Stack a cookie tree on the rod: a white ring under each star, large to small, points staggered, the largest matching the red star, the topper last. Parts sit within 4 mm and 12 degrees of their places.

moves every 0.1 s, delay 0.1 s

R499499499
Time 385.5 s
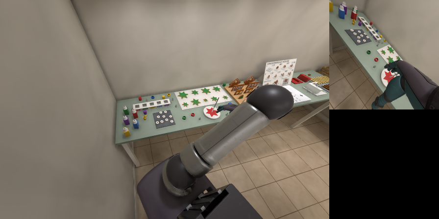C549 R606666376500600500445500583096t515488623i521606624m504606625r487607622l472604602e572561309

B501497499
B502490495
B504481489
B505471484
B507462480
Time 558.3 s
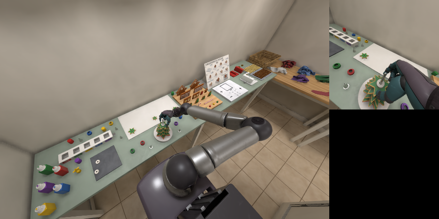C549 R497681375472593475433500574032t515515624i515579625m506544574r490541563l478539558e594604314

R471462486500506500500
R455476487500507500500r500499501
R443492491499508500500
R443503495499508500500e428428543
R453509498500507500500e420433537
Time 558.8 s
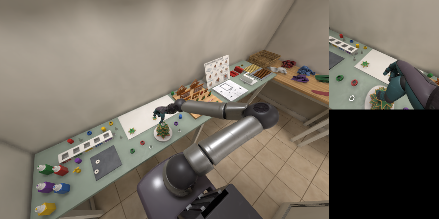C549 R484668371471593478440500580032t515515624i515579625m506544574r490540566l479539560e583582318

R464510498500506500500
R470510499500505501500e401442518
R471509500500505501500e401454514
R469513504501506501500e407472514
R466518505501508500500e417489517
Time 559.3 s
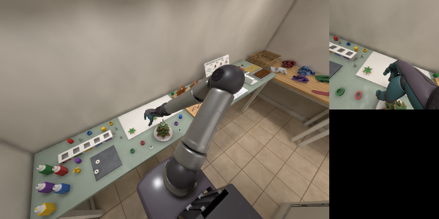C549 R467673370469593479447501585032t515515624i515579625m506544574r490540566l479539560e545556330

R462525506501509500500e422502520
R458532506501510499500e420513522
R456539506501510499500e418522522
R456545507501510499500e419530521
R457548507501509499500e425537518
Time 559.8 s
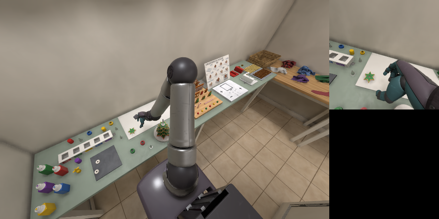C549 R450684373466593484458500591032t515515624i515579625m506544574r490540566l479539560e511557339

R459551507500509500500e432543515
R463550506500508500500e441545512
R470545505500506500500
R478535504501504500500
R487523502501503500500
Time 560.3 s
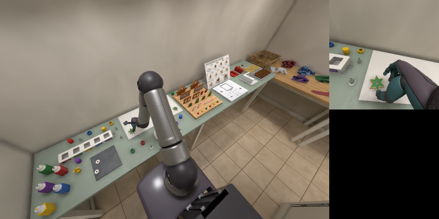C549 R434705376465593488469500595032t515515624i515579625m506544574r490540566l479539560e484574345

R494512501
R498505500
hold
hold
hold
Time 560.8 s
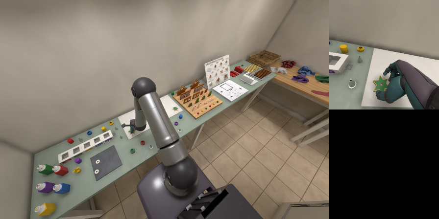C549 R430712377464593490472500596032t515515624i515579625m506544574r490540566l479539560e479580346

hold
hold
R502499500
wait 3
R502508501
R502515502
R502519503499501500500
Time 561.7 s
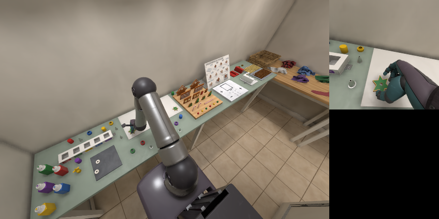C549 R430712378464593490472500596032t515515624i515579625m506544574r490540566l479539560e479580347

R502516503
R502512501
R501507500
hold
hold
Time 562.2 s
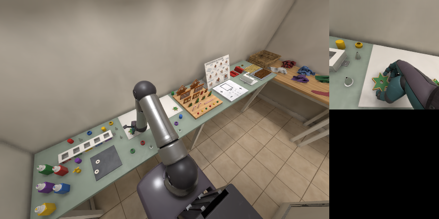C549 R430719379464593489473501596032t515515624i515579625m506544574r490540566l479539560e478586349

hold
R500500499t500505500i500495500
R499500499
Rt500505500i500495500
Rt500504500i500495500
Rt500504500
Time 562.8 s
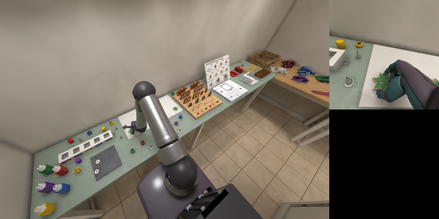C549 R430719379464593489473501596026t515518624i515575625m506544574r490540566l479539560e478587349

Rt500501500i500498500
Rt500506499i501494499m500500498r500500499l500500499
Rt500510498i501490498m500500497r500500497l500500497
Rt500511498i501489498m500500497
R501499499t500512498i501488498m500500497r500500497l501500497
R501490499m500500497r500500497
R503478499500499500500t500510498i501490498m500500497r500500497l501501498
R510462499501498500500t500506499i500494499m500500497r500500497l500500498
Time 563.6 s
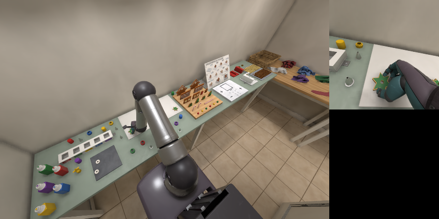C549 R430719378465593489473501596023t515520624i515573625m506544570r490540562l479539556e478586349

R520452499501497500500t500505499i500495499m500500497r500501498l500500498
R530447498500495500500m500501498l500501499
R538446497500494500500r499502500
R543447497500493500500t501507499i501494499l500501500
R546449496500492500500t501508499i501493499r499501499
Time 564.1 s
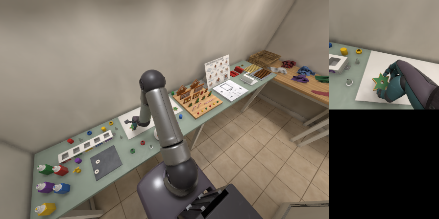C549 R438699378465593488468500595024t515519624i515573625m506544566r490541559l479541553e491569344

R548451496499492500500t501509499i501492499m500500499r500501498l500500499
R549453496499492500500t501510499i501490499m500500498l500501498
R546458496499492501500t501511498i501489498r500501498e582481476
R542465497500493501500t501512498i501488498e582492477
R538470497500494500500m500500499l500500499e588506478
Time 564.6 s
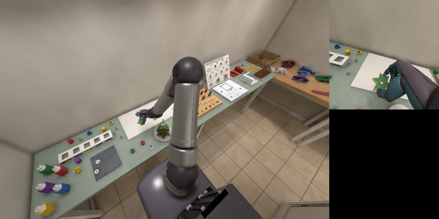C549 R458679376467593484457500590024t515520624i515572626m506545564r490542557l478542552e523554336

R538474497500494500500
R539475498500495500500
R543475498500495501500
R549477497500495501500
R556480496501495501500t501510498i502490498
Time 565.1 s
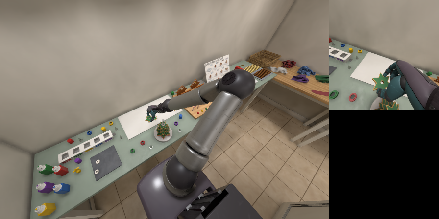C549 R473668375469593481450501587023t515520624i515572626m506545563r490543556l478542551e561562325

R555487496501495501500t501512498i502489498
R547495496
R530500497
R516502498499499500500t500508499i500493499
R506502499t500505499i500496499m500500501r500500501l501500501
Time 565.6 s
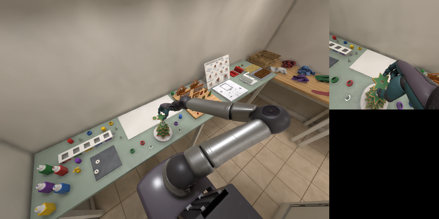C549 R495663374469593480445499583023t515520624i515572626m506545563r490543556l478542551e588582308

Rm500500502l501499502
Ri501495499m500500503r500499502
R500500499
hold
hold
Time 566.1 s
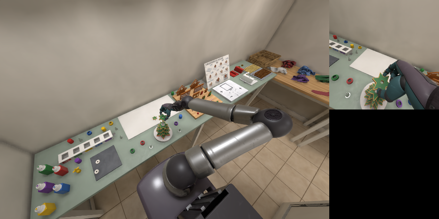C549 R497663374469593479444500583024t515520624i515573625m506545566r490542558l479541553e590583307

hold
hold
R499500499
R498500499
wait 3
R500505499
R500511499
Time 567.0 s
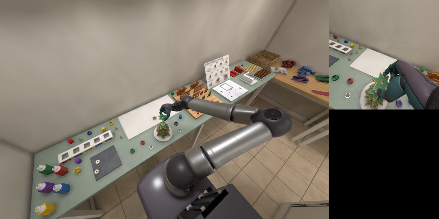C549 R497663374469593479444500583024t515520624i515573625m506545566r490542558l479541553e590583307

R500515499
R499516499
R499517499
R499518499
R500525499
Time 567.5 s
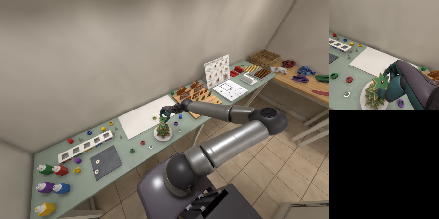C549 R497670374469593479444500583024t515520624i515573625m506545566r490542558l479541553e589585310

R500530499
R500530499
R500525499
R500516499t501505500m500499501r500500501l500500501
hold
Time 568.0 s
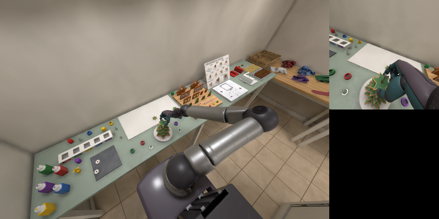C549 R497682374469593479444500583024t515520624i515573625m506545566r490542558l479541553e588589315

R500502499
hold
R499500499
hold
hold
Rt501504499i500496499
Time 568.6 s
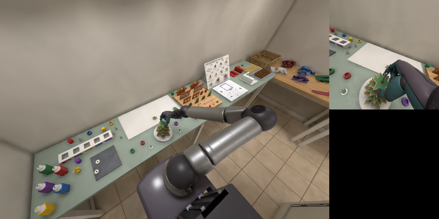C549 R497683374469593479444500583024t516520625i515573625m506544567r490542559l478541554e588589316

Rt500501500i500499500
Rt500499500i500501500
Rt500497500i500503500
Rt500495500i500505500
Rt500494500i500506500m500500503r500500502l500499502
